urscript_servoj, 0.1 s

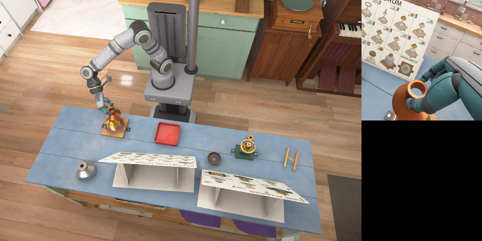R joints 39 14 -16 108 54 68 -71, 380 -200 195, -1 47 -88, 100 1 0, 19, tips 13 17 104, 13 60 106, 5 37 54. Torso joints 518. Base. Camera 964 264 1203, -50 -9 -86, -16 99 -1
servoj([0.6735, 0.2416, -0.2857, 1.8894, 0.9413, 1.1904, -1.2402])
rq_move(195)
set_thumb([0.013, 0.017, 0.104])
set_index([0.013, 0.060, 0.106])
set_middle([0.005, 0.037, 0.054])
set_torso([0.518])
set_base([0.000, 0.000, 0.0000])

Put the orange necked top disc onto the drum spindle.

servoj([0.7131, 0.3298, -0.3005, 1.8482, 0.9861, 1.1749, -1.2856])
rq_move(241)
set_thumb([0.014, 0.028, 0.103])
set_index([0.014, 0.050, 0.104])
set_middle([0.005, 0.037, 0.053])
